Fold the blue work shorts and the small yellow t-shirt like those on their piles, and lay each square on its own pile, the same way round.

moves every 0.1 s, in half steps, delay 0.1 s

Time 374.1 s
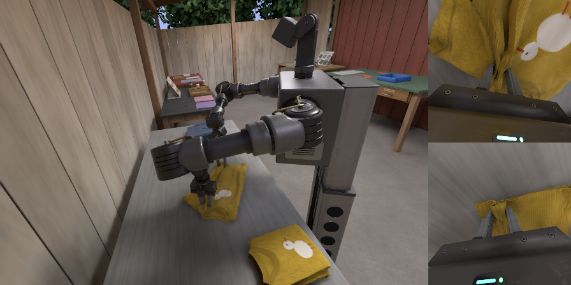C527 R498671502500600500597500474028e512571553 L477670424501600500597500474028e464574372

R509504499 L507504498
R508506500500500500496 L505506497500500500495
R509506499 L505506497
R509506499501500498493 L506504495500500500495
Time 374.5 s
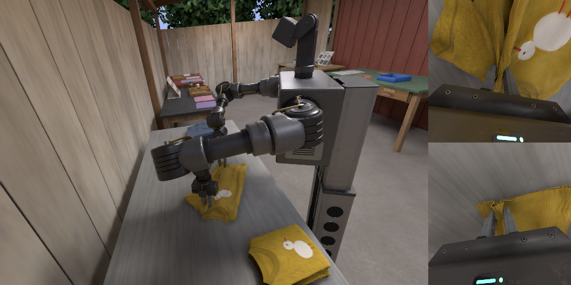C527 R499671502499600500597501474019e512572553 L479670424500600500597500474018e464575371

R509506499 L508504496
R509506499501498498494 L508506496498500499494
R511506499501498498494 L509506497498500499494
R511506499 L508506496
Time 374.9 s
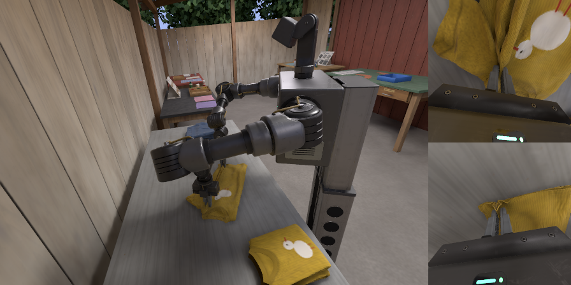C527 R500670502500600500597500474005e512572553 L480670424500600500597500474006e464575371

L505504497
hold
R504506499498500499490 L503504499500500500490
hold
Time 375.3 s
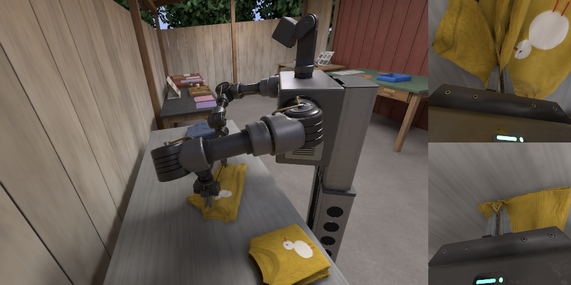C527 R501670501500600501597500475005e512572553 L481670423500600500597500474006e464575371

hold
hold
hold
R504502501499500496500 L503500499499500497500
R506498500500500492500 L503496497497500495500
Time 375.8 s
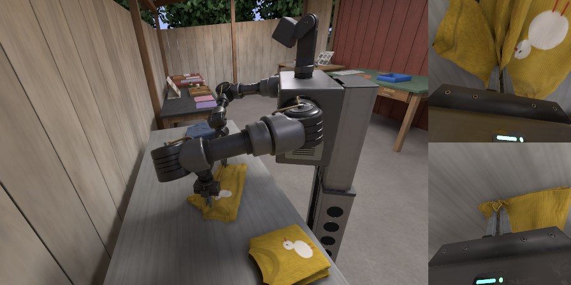C527 R502670501500600500597500475004e512572554 L481670423500600500597500474005e464575371

R506492500499500491500 L506486495496500492500
R506484500499500491500 L508478496496500492500
R508478500497502489500 L509472497495500488500
R511474499497500484500 L512470495495500484500e496466501
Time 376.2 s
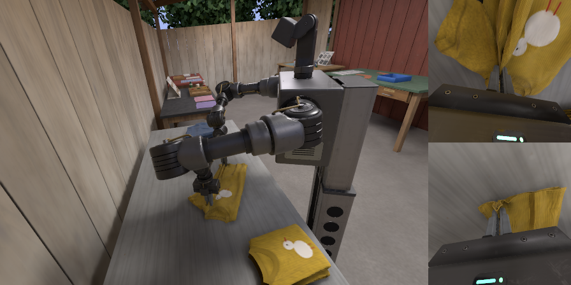C527 R503668501506600499596494474004e512571554 L482667423506600498596494474005e464573371

R511474499495500482500 L510468495496500480500e495454503
R511476499494500479500 L512468495496500480500e496464505
R513480500494500479500 L514466494494500479500e497478503
R513480498496500480500 L517464493493500481500e500478500
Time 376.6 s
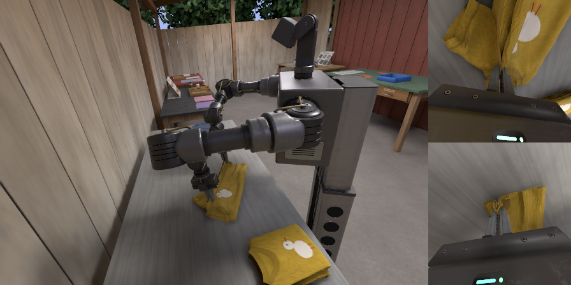C527 R505663501520598495595480475004e512567554 L485660422519598495595480475005e463566372

R516482497496500480500 L521464494495500482500e499466504
R516480497495500482500 L523458493495500482500e500454506
R520486496495500482500 L528460492494500479500e499466504
R520484498496500480500e495484490 L530458493494500479500
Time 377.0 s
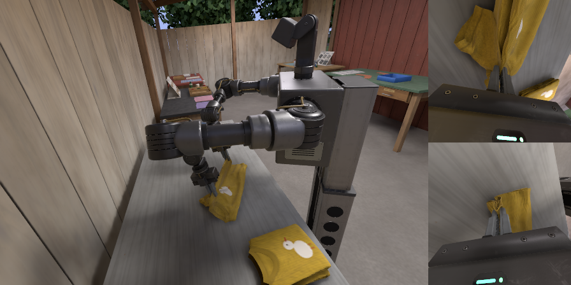C527 R508659500533594492591466476004e512566554 L489652420532594491591467476005e463559372

R518488497494500479500e492478487 L527464494496500480500
R514490494493500481500 L526470491496500480500
R514490496495500482500 L526476491494500479500
R516492497496500480500 L527478494493500481500
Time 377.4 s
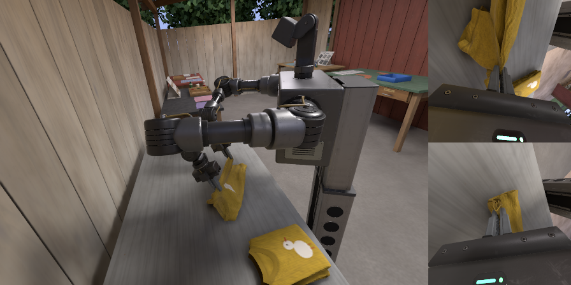C527 R512656499546588488585453477004e510563552 L495645419545588488585453477005e463555372

R515494498496500480500 L529480494493500481500
R514494496496500480500 L530480493494500479500
R514492496496500480500 L530482491496500480500
R514494496495500482500 L532484491496502480500e498494506
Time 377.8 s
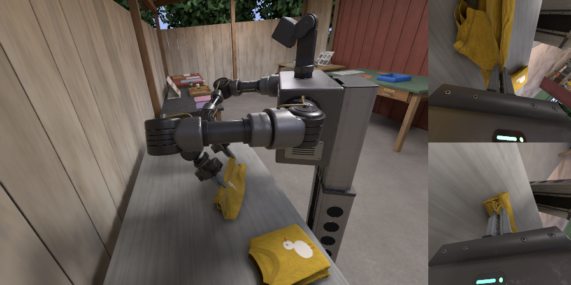C527 R515655499558580485577440479004e509565549 L501640418557580484578441480005e463556373

R512494495495500482500e488496477 L530484491495502482500e503486511
R511496497496500480500e484490470 L527484494493500481500e500494513
R509496497496500480500e486498470 L525488495494500479500e496504511
R508498496495500482500e489506474 L521492494496500480500
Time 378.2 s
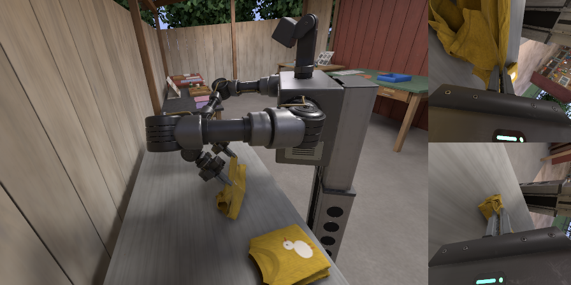C527 R517654498568571482568429481004e507564545 L507637416568571481569430482005e463554374

R505498497 L514494494497500489500
L509496497
hold
hold
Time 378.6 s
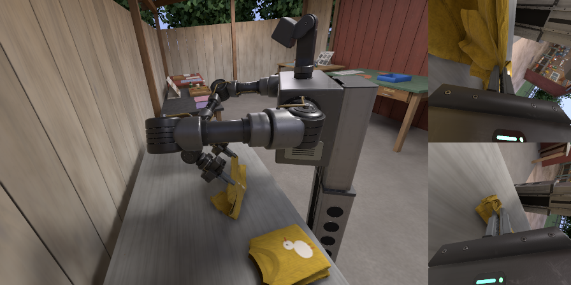C527 R518653497573566481564425483004e505565542 L510636415572566480564425483005e463556375

L501500498
hold
hold
hold
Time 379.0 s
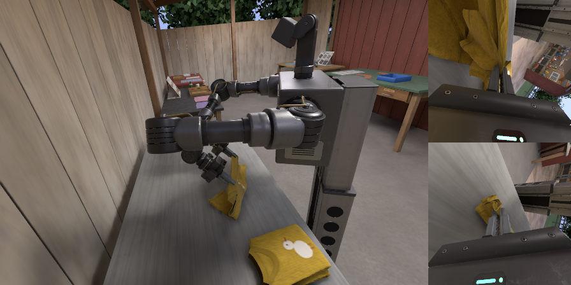C527 R518653497573566481564425483004e505565542 L510636415573566480564425483005e463556374

hold
R501500503
hold
hold
hold
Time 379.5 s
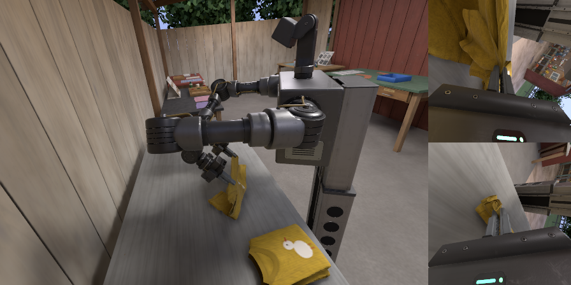C527 R518653497573566481564425483004e506565542 L510636415573566480564425483005e463556374

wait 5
L507502498
R500502500501498498500 L514506496
L516510495501500498500
R498504499500500500500 L514512494
R497506503 L505516497
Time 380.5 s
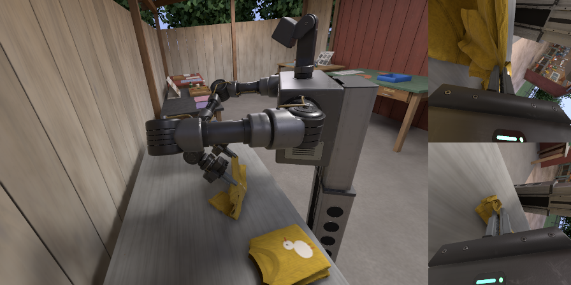C527 R518653497573565481563424483004e505566541 L512637415573566481564425483005e463557374

R496508505500500500500 L494520500
R496510507 L484522503498502499500
R494510506 L480522504
R492510506501500498500 L478522504
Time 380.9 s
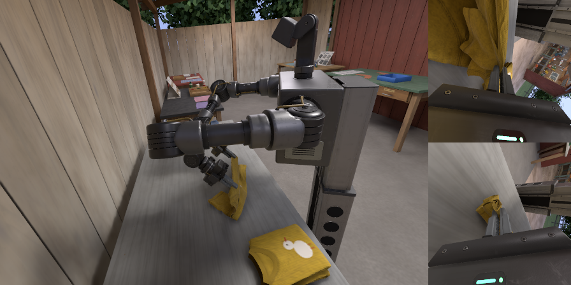C527 R517655498573565481563424483004e505566540 L511640415573565480563424483005e463560375

R492508506 L478520504500500500500
R492508506 L478518504
R492508506 L478516504
R492508504 L476516503
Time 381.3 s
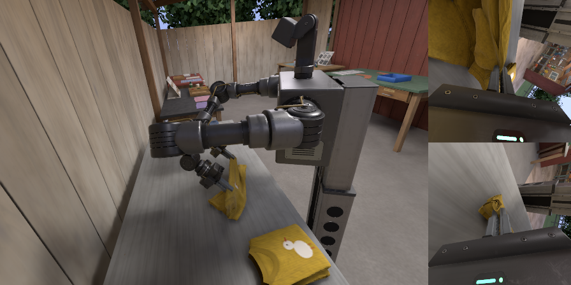C527 R516657499574565481562424483004e504567538 L507645416574565480563424483005e463561378

R492508506 L476518503
R490508505498500499500 L474520502501500498500
R488510505 L474520504
R488510505 L473522506
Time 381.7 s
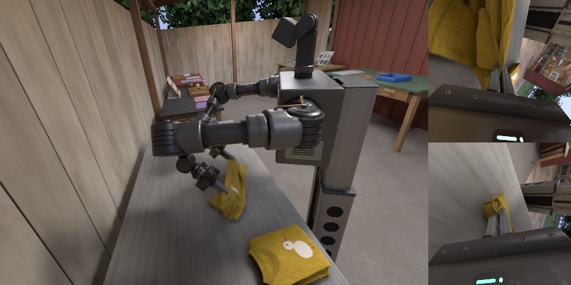C527 R514658499574565480562424483004e503568536 L502648417574564480562424483005e463563382

R488510505501498498500 L473524506
R488510505 L475522507
R488512505 L474522504
R486512506 L474524504
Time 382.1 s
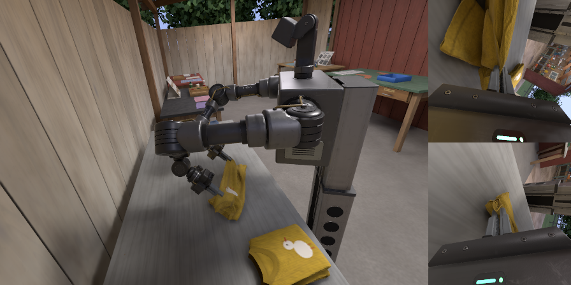C527 R511661500574564481562423484004e502570532 L496653418574564481562423483005e463565388

R486512506 L471526506498500499500
R486512506501500498500 L473526506
R486512506 L473526506
R486510504 L473526506
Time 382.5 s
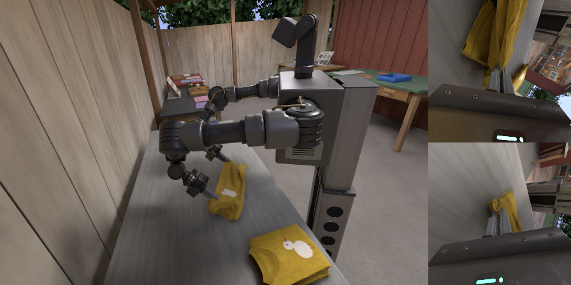C527 R508663501575564480562423484004e501572527 L490658420575564480562423484005e464568395

R486508504 L475524505
R488510505 L478522504
R488512505 L480522504
R488512505e500524473 L482520505
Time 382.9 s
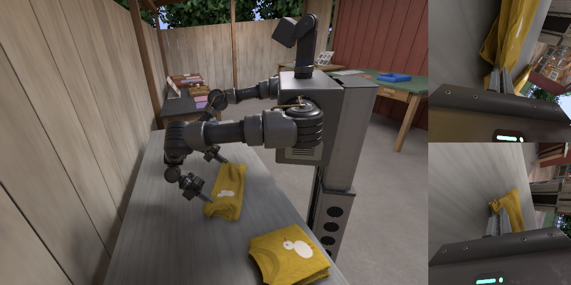C527 R505665502575563481561423484004e500574521 L485663421575564480562423484005e466572403

R491510503e503530471 L482518503
R496506501500500500500e503530476 L487514500
R498502499 L491510501
R500500500 L496506501
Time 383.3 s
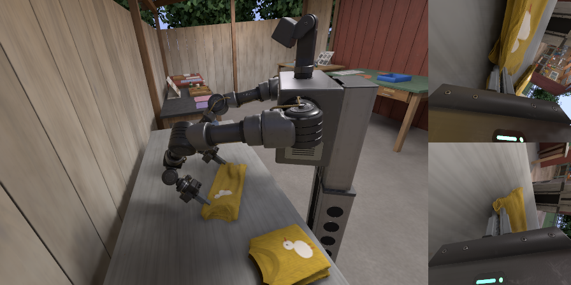C527 R503667503575564480561423484004e501580516 L481667422575564480562423484005e469576409

hold
hold
hold
R497500501501500503500
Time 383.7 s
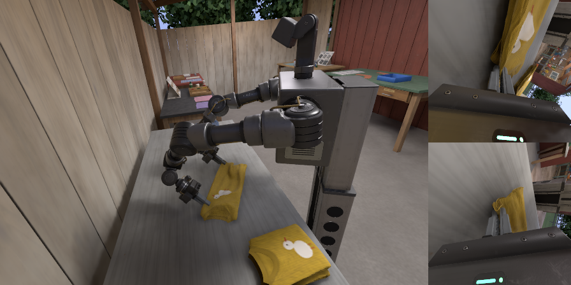C527 R502668503575564480561423484004e501580515 L480668422574564480562423484005e469577410

R493500502501500504500 L498498499
R488500505502500507500e500488515 L498498499501500503500
R486500504502500507500e498486512
R489500503503500505500e499484510 L498498499501500503500
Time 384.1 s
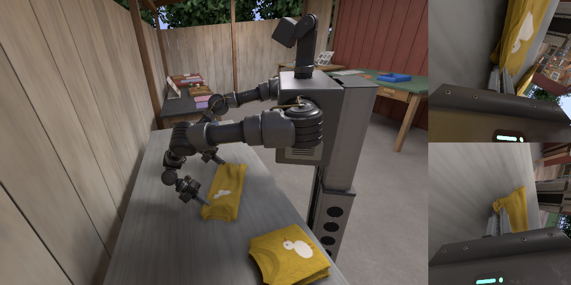C527 R501668503572567481564425483004e501579517 L480668422574565481563424483005e469576409

R491500501503500505500e501486511
R495500503e501492509
R497500501499500502500e501500503
hold
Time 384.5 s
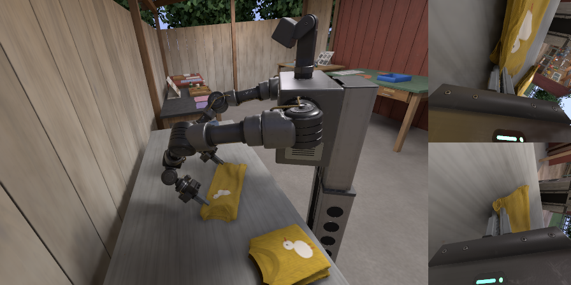C527 R499668504570569482567428482004e500577519 L480668422573566481563424483005e468576408

hold
hold
R502498501500500500510 L500498500500502500510
hold
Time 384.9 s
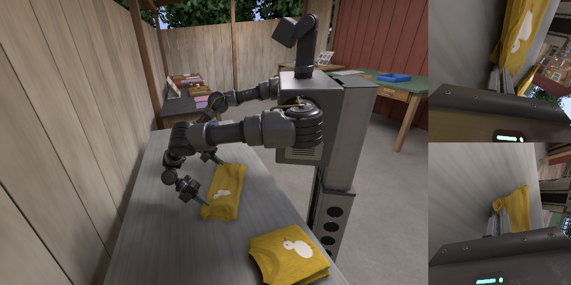C527 R499668503570569481567428482004e500577519 L480668422573565481563424483005e468576408

R499498502 L500496500499500502500
R500498500
R500496500501500503500
R500496500501500503504 L500498500500500500503
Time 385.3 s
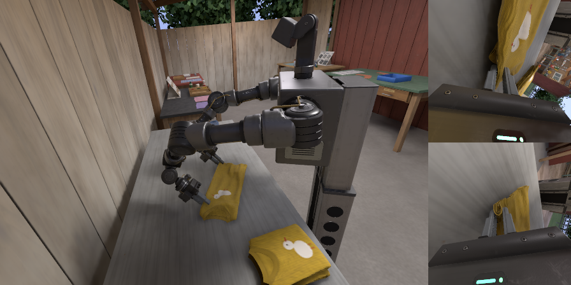C527 R499667504570569481567428482014e500577520 L480667422572566481564425483015e468575407

R497498501 L499496502
R497498501501500503500 L497496501499500502500
R494498500503500505500 L491498501503500505500
R489496503501500509504 L487498502503500509504
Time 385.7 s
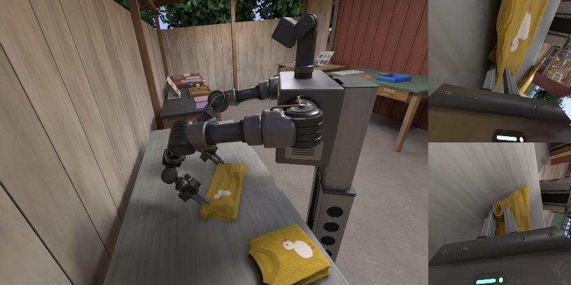C527 R498667504568571482568429482018e501576521 L479667422572567480564426483018e468574407

R486496504501500511500 L482498505503500511500
R484496505503500511500 L479496506503500511500
R484498505503500511500 L477496507504500514500
R484498503503500511500 L477498505504500514500
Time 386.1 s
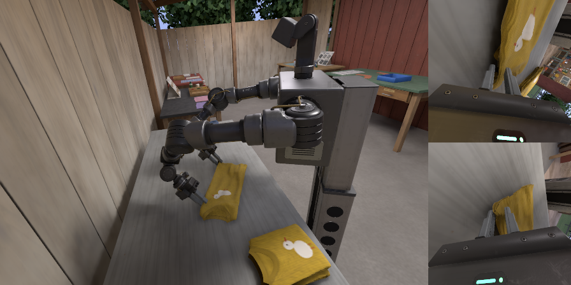C527 R495666505563576484573435481022e501573525 L475666423566573482570431481022e467572405

R484498503503500511500 L480498504504500514500
R484496503503500511500 L482498505502500513500
R484494505505500512500 L482494505504500514500
R486494504504500514500e505476525 L483492507504500514500
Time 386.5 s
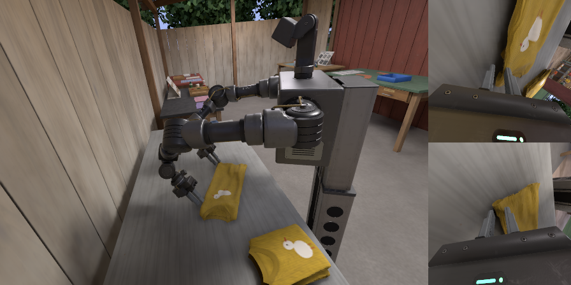C527 R492666506556581485579442479022e502571529 L471666424559579484577439479022e465569401

R489490503504500514500 L484490505504500514500
R489484503502500513500 L486488504504500514500
R489476503503500516500 L489478501505500516500
R491468501505502518500 L493468502505500518503e492458460
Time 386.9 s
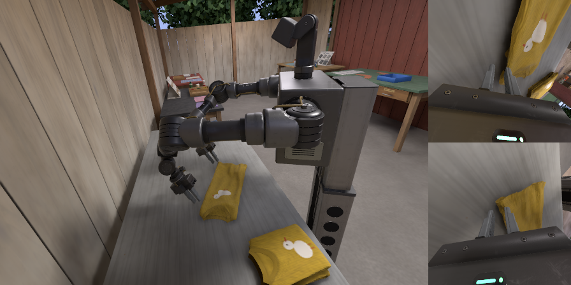C527 R489663506548587487584450478022e503566535 L467663425550586487583449478022e464565396

R494466500505500518500 L493466502506500521500e494454458
R496470501503500516500 L495470503506500521500
R497482501503500511500 L497482501504500514500
hold
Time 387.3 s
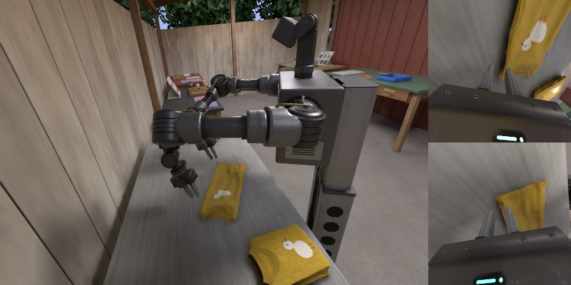C527 R488657507536593490589462476022e505559542 L466657426537593490589462476025e463556387

L498500499
hold
R500500500
hold
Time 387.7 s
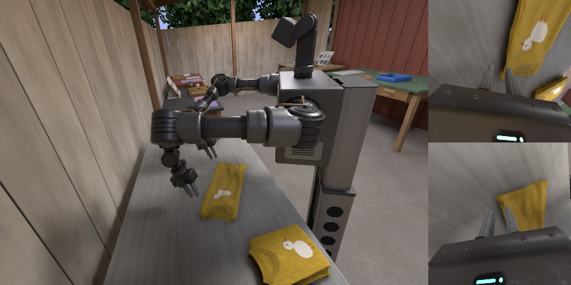C527 R487657507536593490590463476022e506558543 L466657426536593490589463476025e463555386

hold
hold
R500498500 L500498500
R500492500e500492500 L500492500e500492500
R500478500e500480500 L500478500e500480500
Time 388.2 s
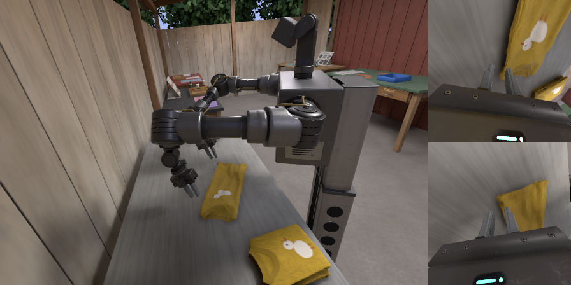C527 R488657507536593490590463476022e506558543 L466657426536593490589463475025e463555386

R502464501e500466500 L502464501e500466500
R502454501e500454500 L502452501e500454500
R503446499e500448500 L502446501e501448498
R501446498e500450500 L500446500e501448498
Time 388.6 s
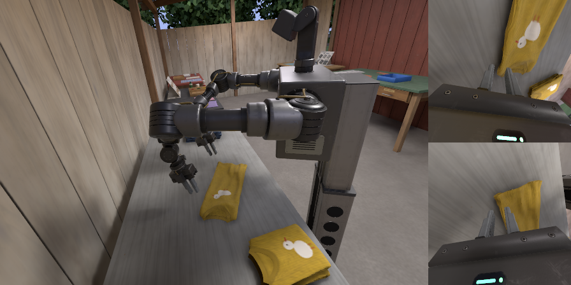C527 R488649507536593491590463476022e506551544 L466649426536593490589463476025e463549386

R500450500e500454500 L500452500e501452498
R499456502e500458500 L500456500e500458500
R500456500e500456500 L500456500e500456500
R500460500e499458497 L500458500e500458500
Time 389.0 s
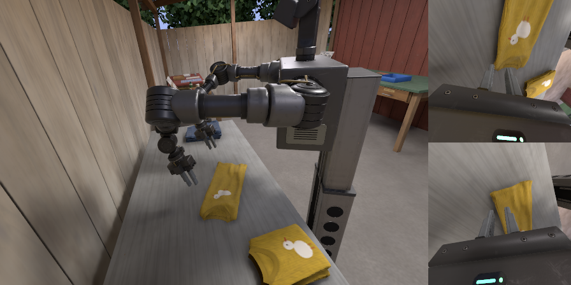C527 R488639507536593491590463476022e506541544 L466639426536593490589463475025e463538386

R500458500e501458498 L502456501e498456499
R500454500e500456500 L500456500e500454500
R500458500e500458500 L500460500e500458500
R500470500e499468497 L500470500e500470500
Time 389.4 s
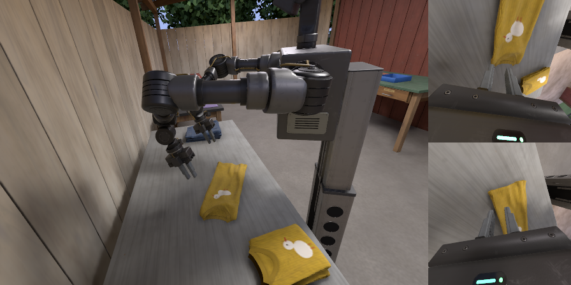C527 R487629507536593491590463476022e506532544 L466629426536593490589463475025e463529386

R500484500e499480497 L500484500e501482504
hold
hold
hold
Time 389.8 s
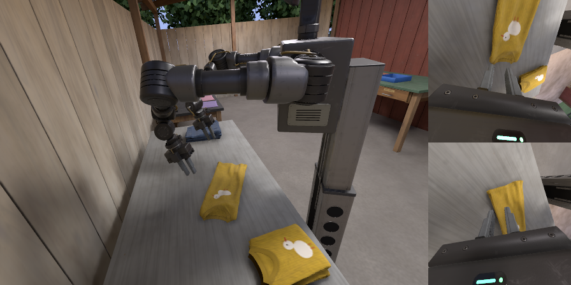C527 R488625507536593490590463476022e506527543 L466625426536593490589463475025e463524386

hold
hold
B496500506
B488500521
